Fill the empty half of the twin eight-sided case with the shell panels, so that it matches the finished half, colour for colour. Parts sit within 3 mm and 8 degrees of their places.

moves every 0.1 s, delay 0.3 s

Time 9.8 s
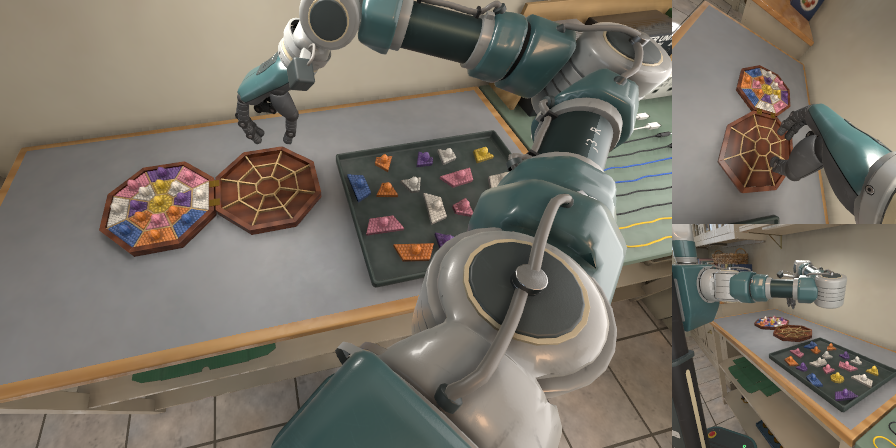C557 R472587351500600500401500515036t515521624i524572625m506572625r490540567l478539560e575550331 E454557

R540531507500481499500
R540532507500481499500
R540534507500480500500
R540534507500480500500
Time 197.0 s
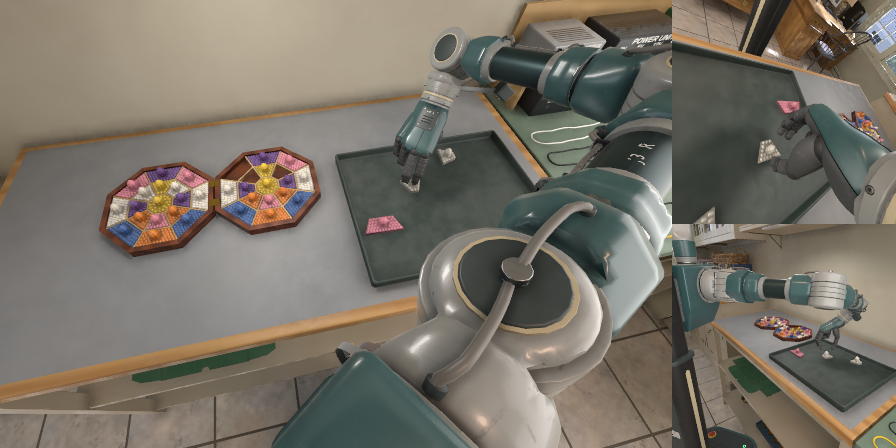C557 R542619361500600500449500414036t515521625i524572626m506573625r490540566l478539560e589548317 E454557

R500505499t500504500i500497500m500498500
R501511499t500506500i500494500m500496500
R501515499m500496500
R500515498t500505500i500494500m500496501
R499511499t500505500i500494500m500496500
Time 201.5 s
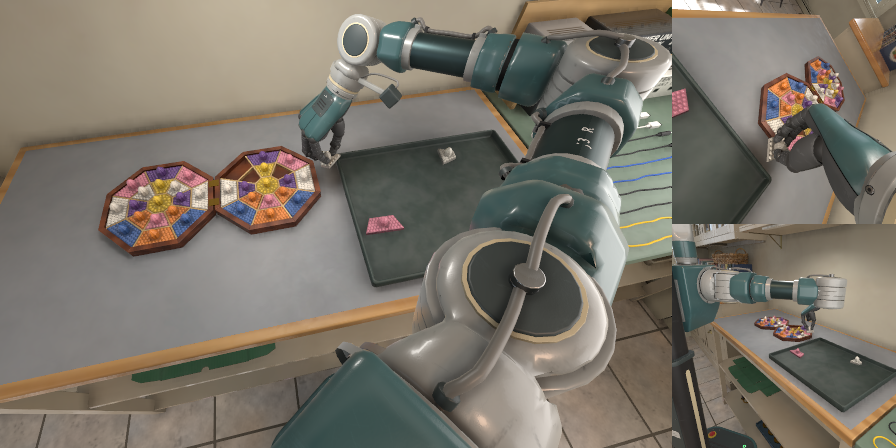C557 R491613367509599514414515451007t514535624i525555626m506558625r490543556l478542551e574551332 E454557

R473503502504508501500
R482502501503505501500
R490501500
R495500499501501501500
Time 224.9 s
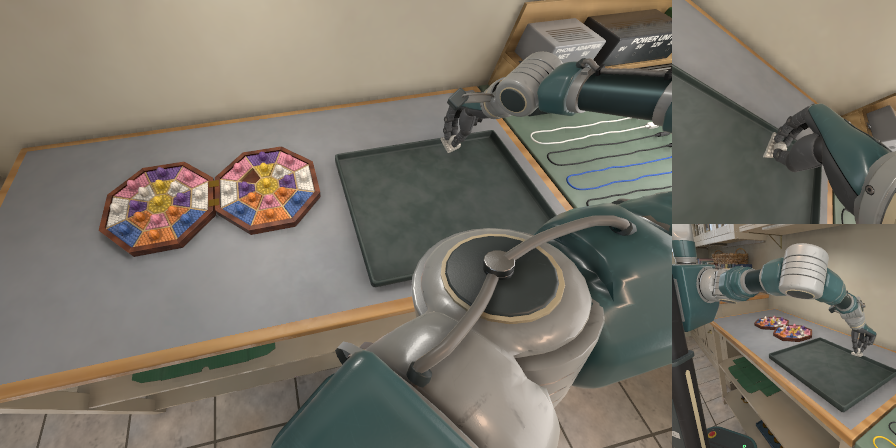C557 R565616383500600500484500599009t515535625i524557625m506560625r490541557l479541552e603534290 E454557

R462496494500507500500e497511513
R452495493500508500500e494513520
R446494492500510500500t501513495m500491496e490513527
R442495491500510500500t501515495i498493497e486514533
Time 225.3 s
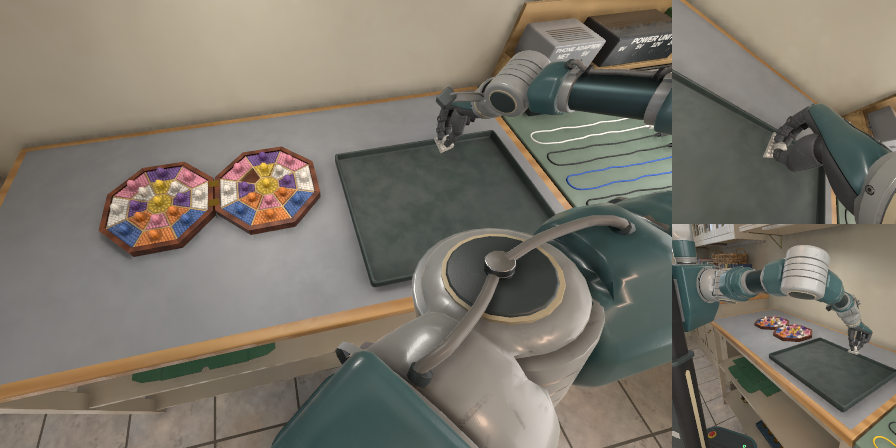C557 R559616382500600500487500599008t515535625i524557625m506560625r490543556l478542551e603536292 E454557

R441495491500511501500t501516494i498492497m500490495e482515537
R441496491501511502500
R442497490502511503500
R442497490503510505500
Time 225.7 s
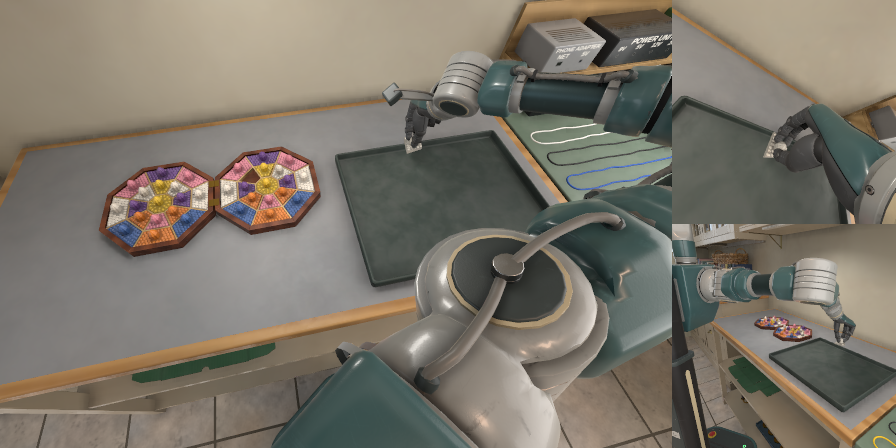C557 R539614379500600500500500600008t515535624i524557625m506559625r490543556l478542551e599541301 E454557

R443498490504510506500
R443499490505510507500
R443500489505510508500
R443501489505510508500t501514496i499494498m499492497
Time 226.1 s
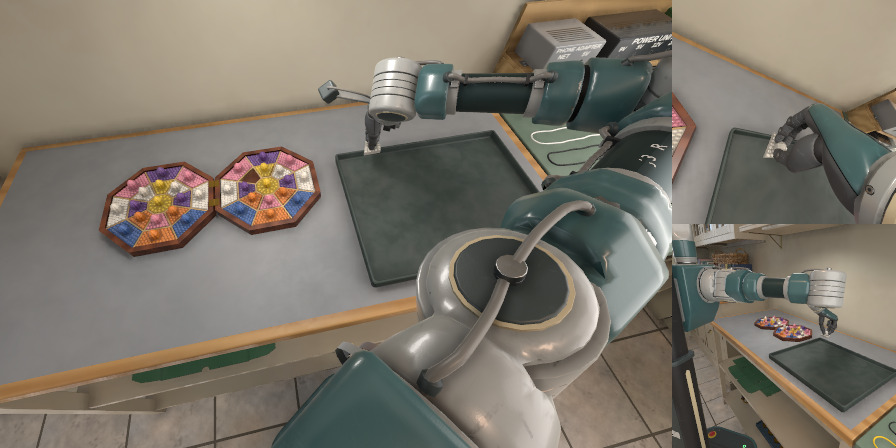C557 R515612376496600503516497599008t515535624i524556625m506559625r490543556l478542551e589547318 E454557

R444502490505511509500t501511496i499495498m499493497
R444503490504511509500e448514528
R444504489503510508500t501512496m500492496
R443504489503509508500m500493497
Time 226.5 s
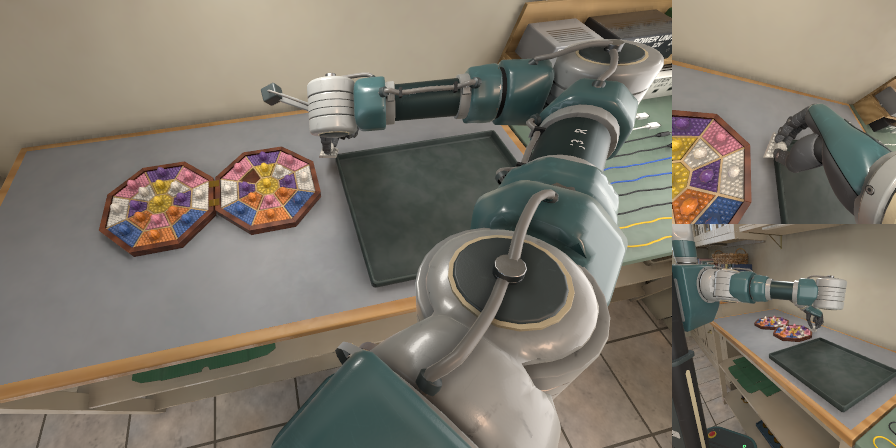C557 R492612372487598511530493595008t515535624i524557625m506559625r490543556l478542551e573554333 E454557

R445505489502509507500t501512497
R452504491501509506500
R460503493500507504500t501513496
R471502494500505502500t501514495i499494498m500492496
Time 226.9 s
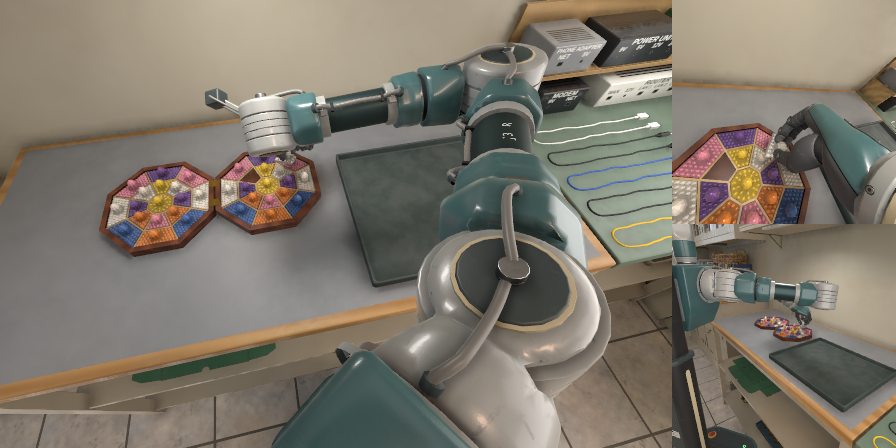C557 R469614369477596519544493589008t515534624i524556625m506559625r490543556l478542551e550560343 E454557

R480501496500503501500t501512497i499495499m500493497
R488500497500502501500
R494500498
Rt501512496e499496501
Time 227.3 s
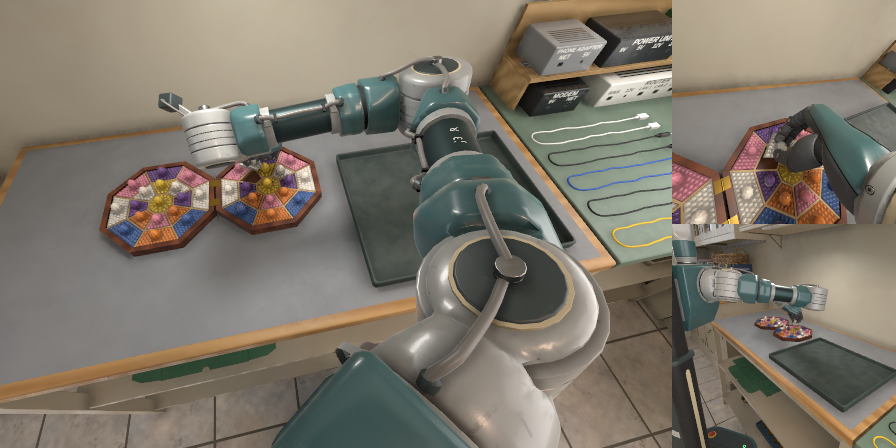C557 R452616366474594522554495584008t515535624i524556625m506559625r490543556l478542551e532565346 E454557

hold
hold
hold
hold
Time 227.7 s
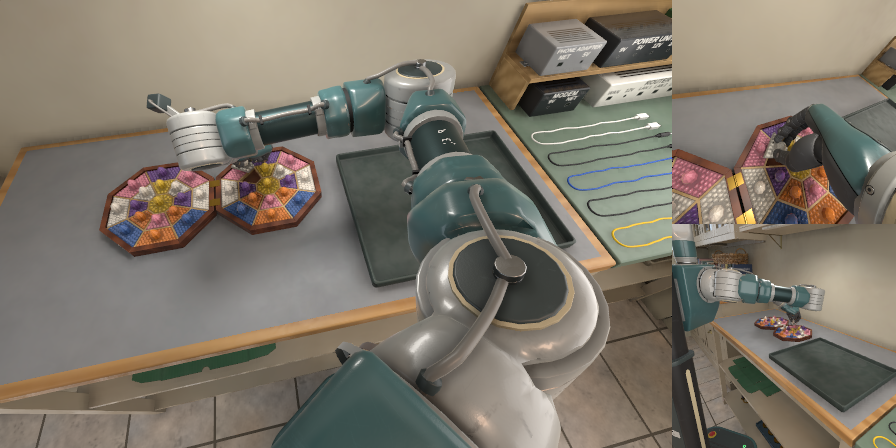C557 R448616366474594522555496583008t515534625i524556625m506559625r490543556l478542551e528566346 E454557

hold
R501499498
hold
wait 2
R501507500499502501500
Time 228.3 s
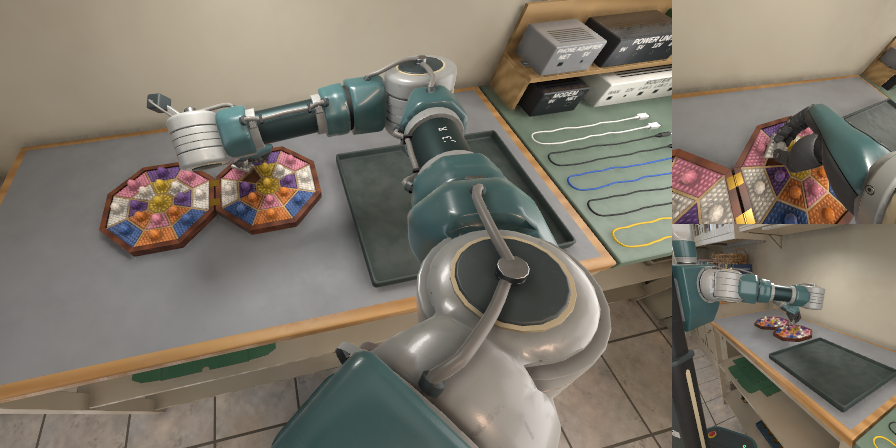C557 R449616366474594522555496583008t515534625i524556625m506559625r490543556l478542551e528565346 E454557

R501515500
R501519500499502501500
R500516499
R500511498
R501506498
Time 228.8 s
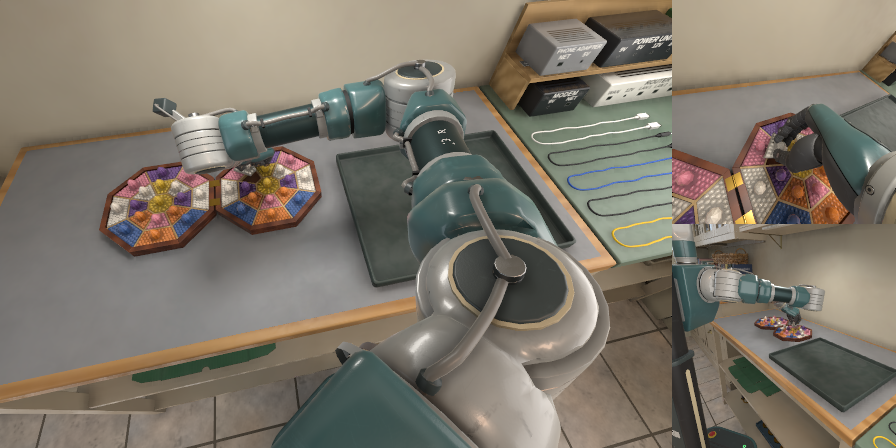C557 R449620366473594522557497582008t515534625i524556625m506559625r490543556l478542551e529566346 E454557

R504502496
R506501495500500499500
R506500495498500497500
R505501496497500495500
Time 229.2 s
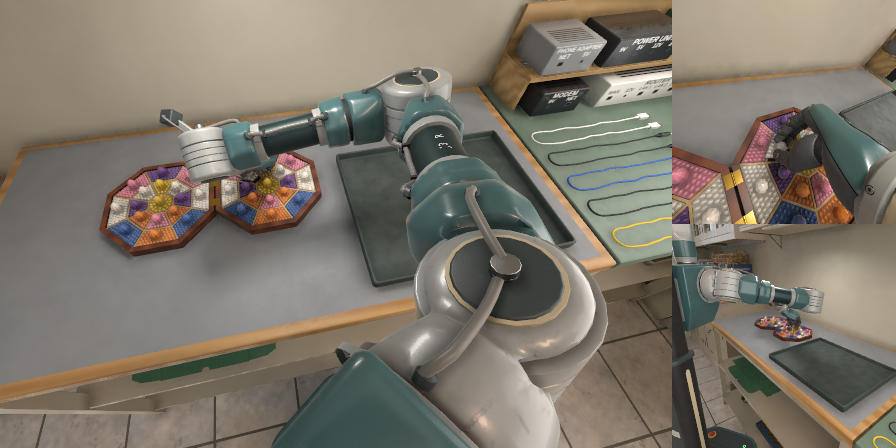C557 R449624366473594522557497582008t515534625i524556625m506559625r490543556l478542551e528569345 E454557

R502501498495500493500
R499502499494500490500i498495497
R497503500492500488500t501514495i498493497m500492496
R497504501492500487500t501516495i498492497m500491496
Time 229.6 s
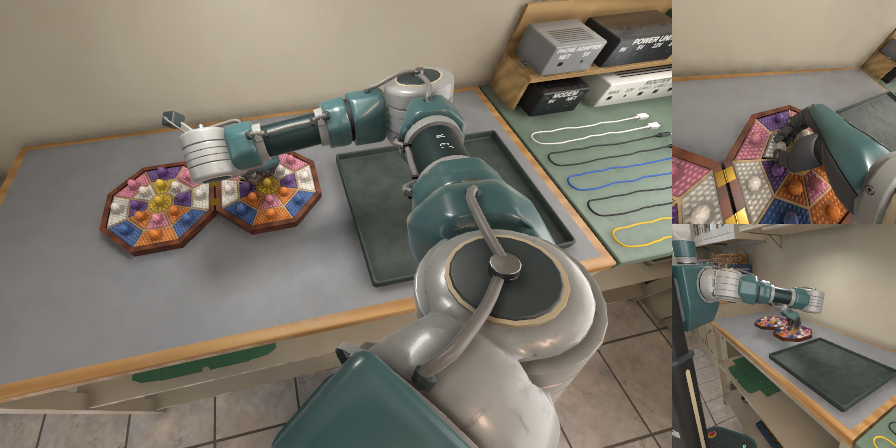C557 R451624365477595519557497582008t516534625i524556625m506559625r490543556l478542551e529569345 E454557

R497504501492500488500
R497504500493500490500e481498499
R499504500496500494500t500516494e490496500
R500503499e496499500
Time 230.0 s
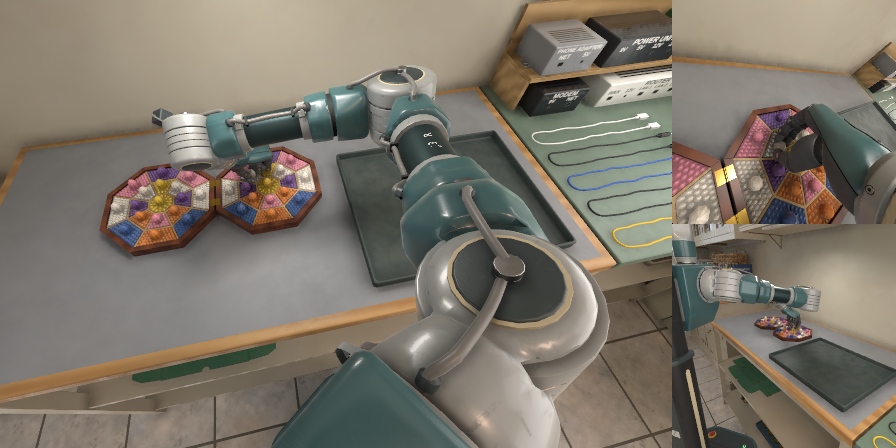C557 R451625365493599509557496582008t516535624i524557625m507558625r490543556l478542551e523568346 E454557

hold
hold
R501498498
R501493498
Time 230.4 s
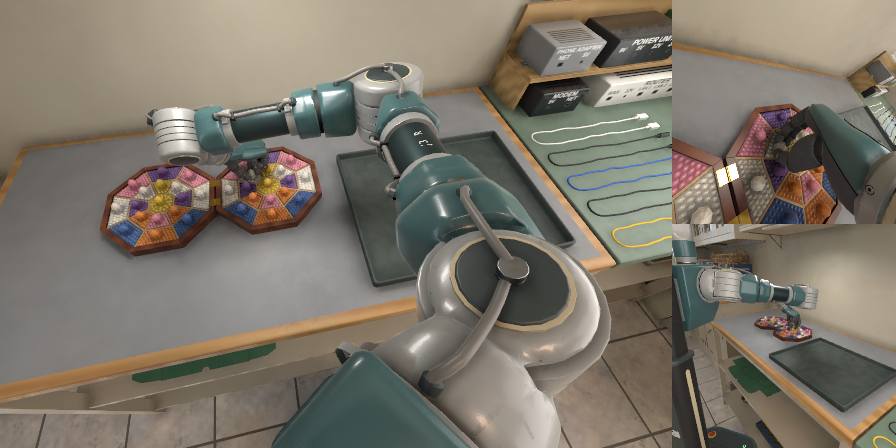C557 R450626366500600505557496582008t516535624i524557625m507558625r490543556l478542551e518567346 E454557

R501487499498500500500
R499483500498500501500t500511497i499495498m499493497
R499484500501500504500
R499489499504500508500
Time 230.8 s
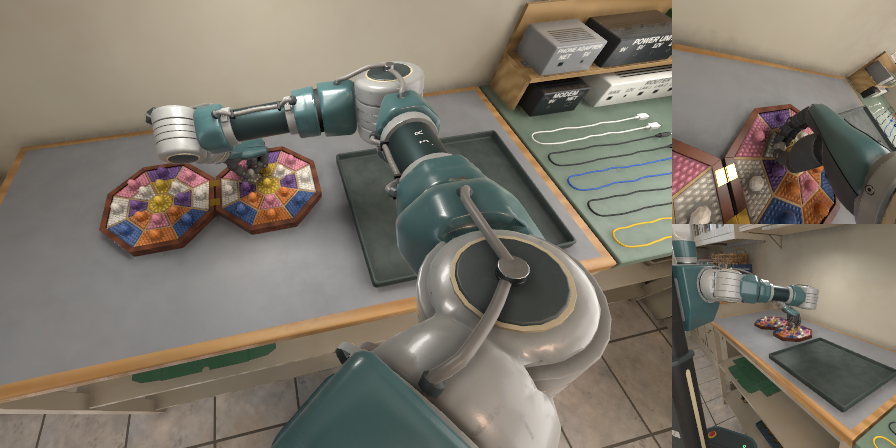C557 R450624365500600504557497582008t516534624i524556625m507558625r490543556l478542551e518567345 E454557

R501492498507500512500
R501494498510500513500
R501495498510500512500
R500496498508500510500
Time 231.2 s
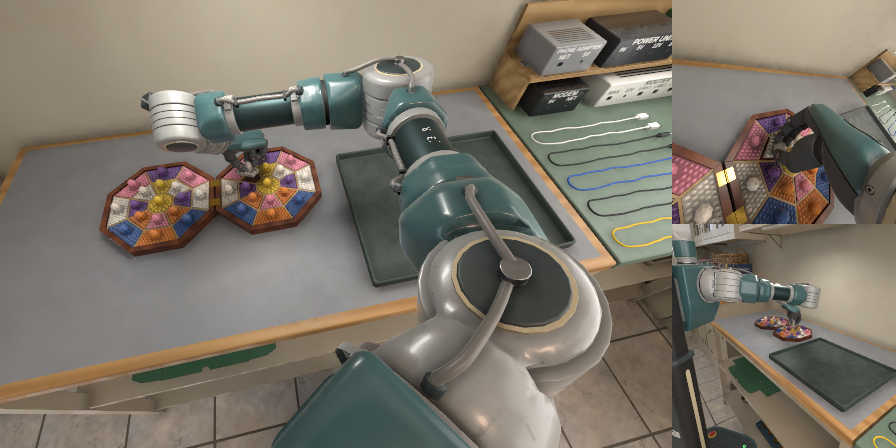C557 R450619366492599506557499582008t515534625i524556625m506558625r490543556l478542551e521565346 E454557

R500496498506500508500e510498500
R500496499505500505500
R500497499503500503500
R500498499
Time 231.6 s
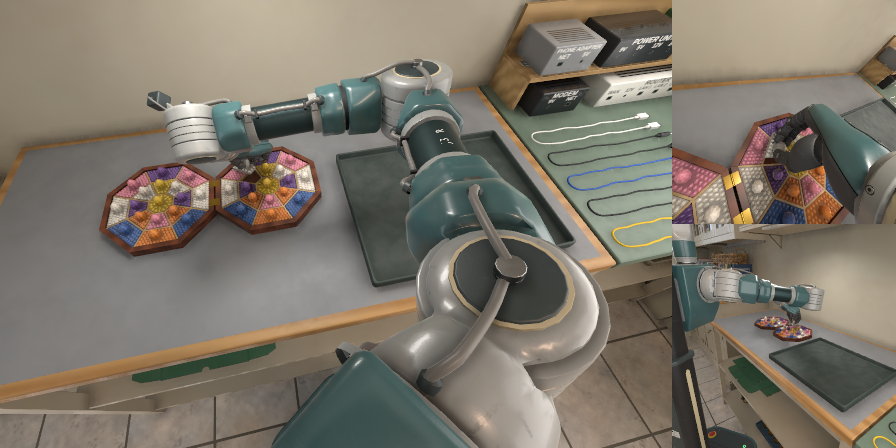C557 R449617366476595518557498582008t515534625i524556625m506558625r490543556l478542551e527566346 E454557

hold
hold
hold
R499506499497501496500
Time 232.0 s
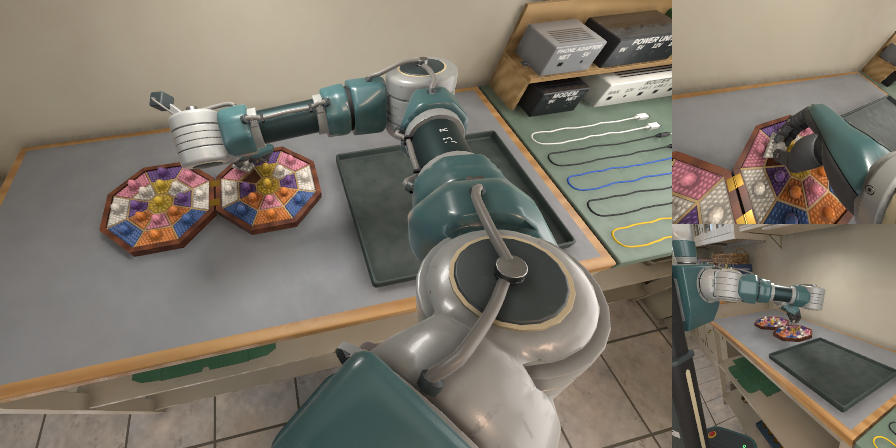C557 R449616366473594522557497582008t515534625i524556625m506558625r490543556l478542551e529565346 E454557

R498514500494501492500
R497518500495500493500
R499516500
R501510499
R503506498500500500500
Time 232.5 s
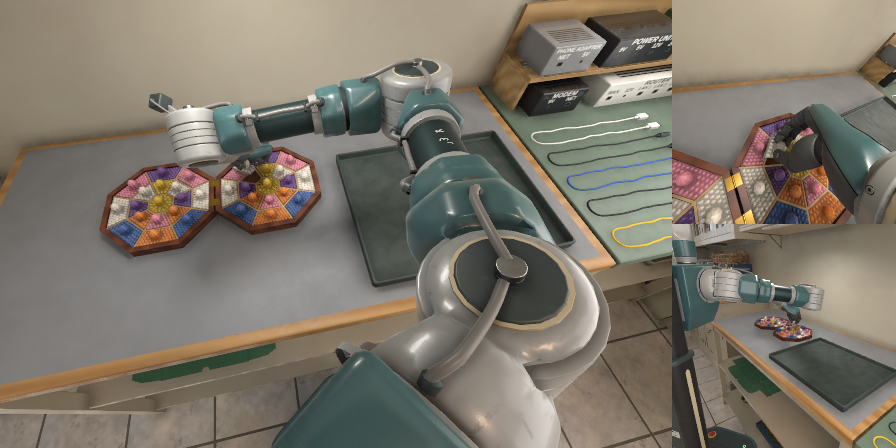C557 R449619366478596518558498582008t515534625i524556625m506558625r490543556l478542551e526566346 E454557

R504503496
R505501495499500499500
R506500495498500497500
R506500495497500495500
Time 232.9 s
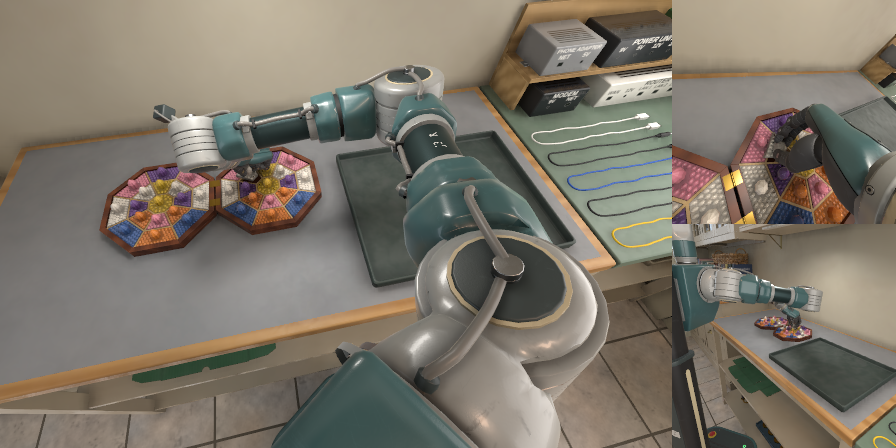C557 R449624367481597516557498582008t515534625i524556625m506558625r490543556l478542551e525568346 E454557

R502501497496500492500
R499502499494500490500t501513496i498495498
R498504500492500488500t500514496i498494498m500492496
R497504500492500487500t500516495i498493498m500491496e480495500
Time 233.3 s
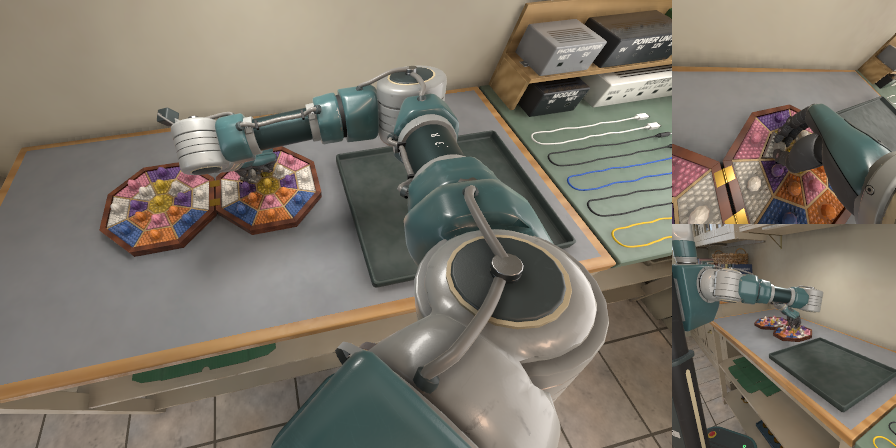C557 R451624365484598514557498582008t516534625i524556625m506558625r490543556l478542551e526568346 E454557

R497504501492500488500t500517494i498492497m499491495
R497504501493500490500
R498503500496500493500e487496499
hold
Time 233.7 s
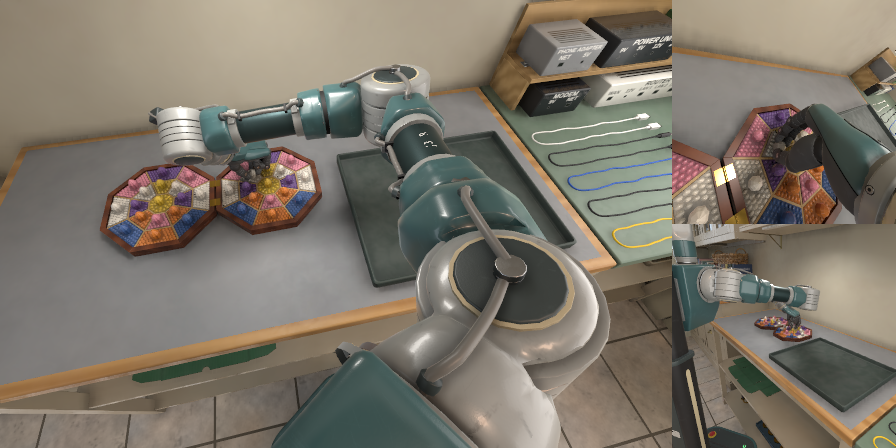C557 R451625365499600505557497582008t516534625i524557625m507558625r490543556l478542551e519567346 E454557

hold
hold
R501500498t500508498i499496499m500496498
R501499498t500501500i500499500m500500501e499497500
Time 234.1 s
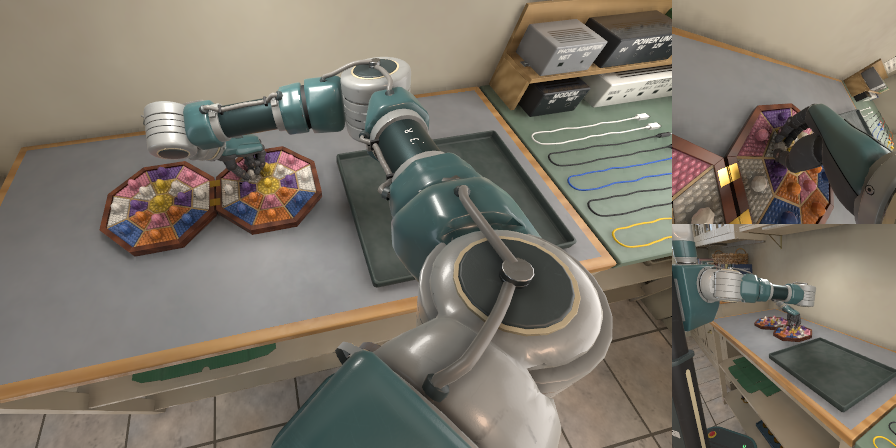C557 R450626366509600499556496583007t515535624i523556625m505558624r490543556l478542551e514565345 E454557

Rt500499500i500501500m500501500e500494501
Rt500499500i500502500m500502500
R501500499t500498499m500502499
R501499499t500498500i500503500m500503500e498497500
R501496499t499491500i500510500m500511501r500499504l500498502e501494501
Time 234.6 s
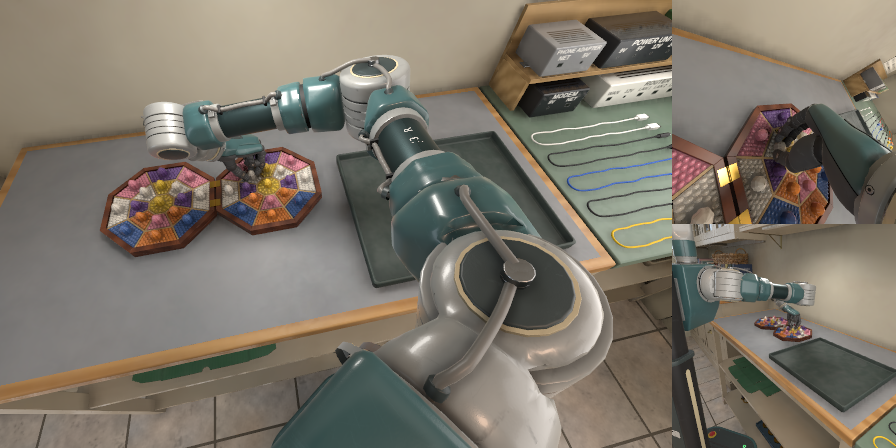C557 R450626366509600499556496583010t515533625i524557625m505559625r490543556l478542551e513564345 E454557

R500493499t500489500i500514500m500517501l500499503e501493501
R500488499t500491500m501518501r500498507l501498506e499491501
R501484499i500505500m501516501l500499503e502483502
R505479498500501501500t500499500m501504500r500501503e505478503
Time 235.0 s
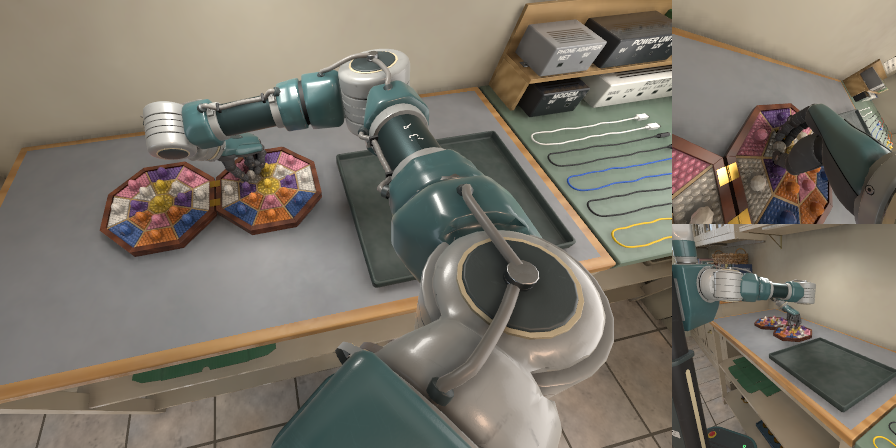C557 R450625366509600499556496583017t515530625i524562625m505561624r490543557l478542551e513562346 E454557

R510476496500502502500m500496500r500500502l500500502e509477503
R519473494501504503500m500493500r500500502e520473504
R528473491501505503500r500499502
R538475489501507504500l500500502
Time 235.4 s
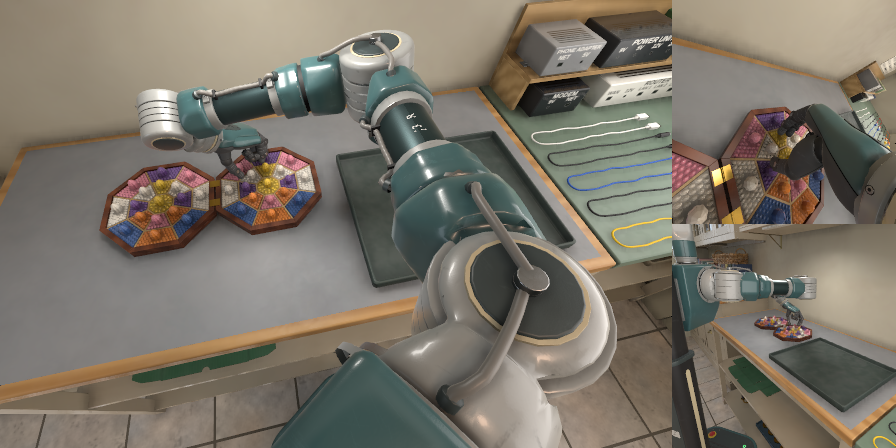C557 R451620366509600498557496582040t515521625i524572625m506580625r490541563l478540556e514556346 E454557

R545477488501509505500m500499500r500499501e544469498
R549479487501510504500e546465495
R548479487500510502500l501499501e543473492
R542483488499508500500
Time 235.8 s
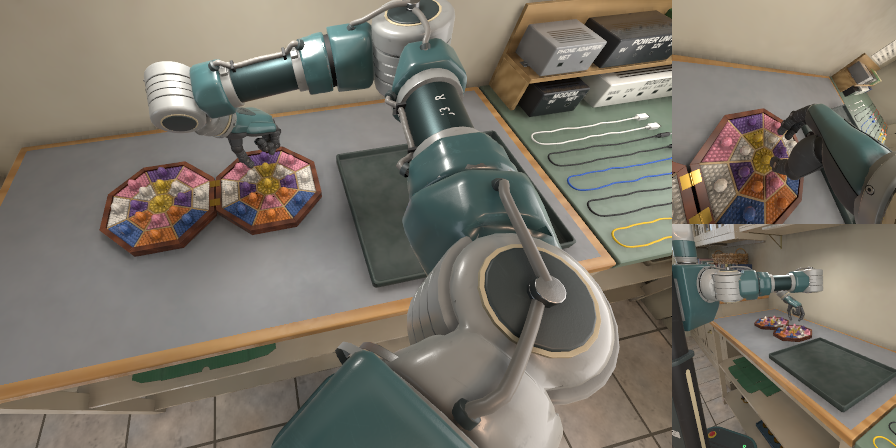C557 R461609363504600500562498578037t515521625i524572625m506573625r490541565l478540558e525548348 E454557

R534486491499507499500
R525489493500505499500
R518493494500504499500
R510495496
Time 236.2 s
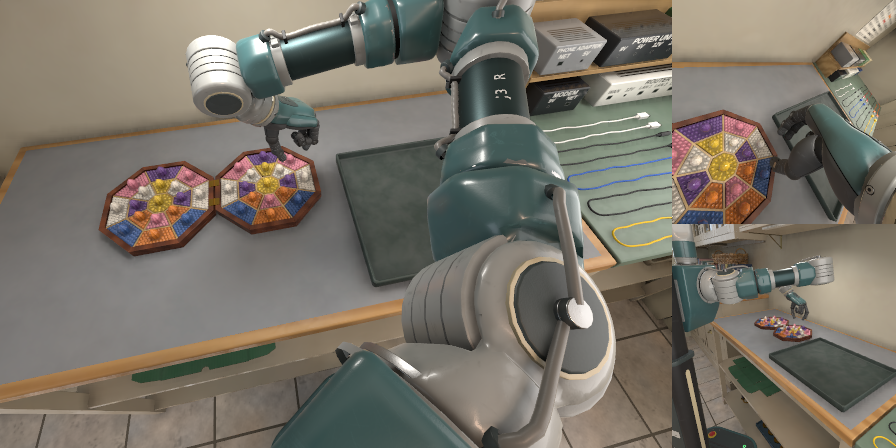C557 R479601359499600500572501569036t515521625i524572625m506572625r490540566l479539560e542537345 E454557

R505497498
hold
hold
R500500498
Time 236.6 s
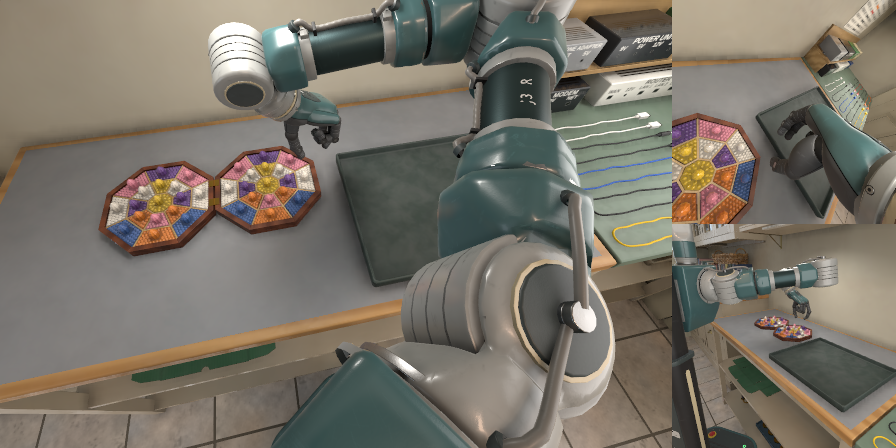C557 R488597357500600500576500565036t515521625i524572625m506572625r490540566l479539560e549538343 E454557

hold
hold
hold
hold
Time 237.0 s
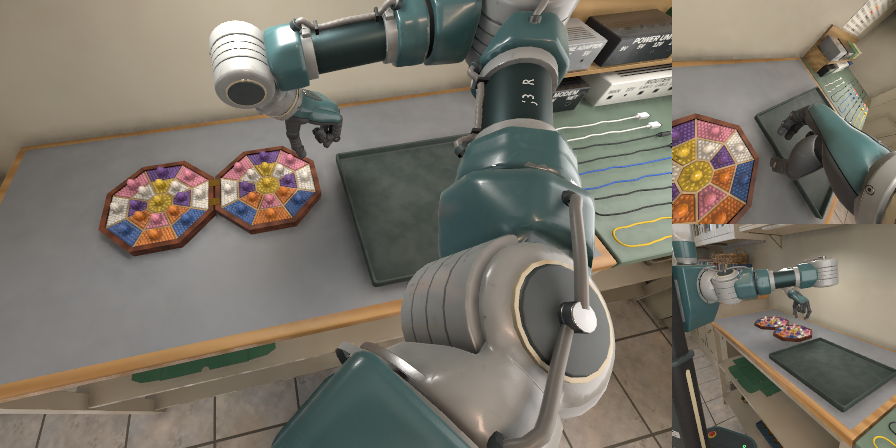C557 R488597357500600500576500565036t515521625i524572625m506572625r490540566l479539560e550538343 E454557

R500499499
hold
hold
hold
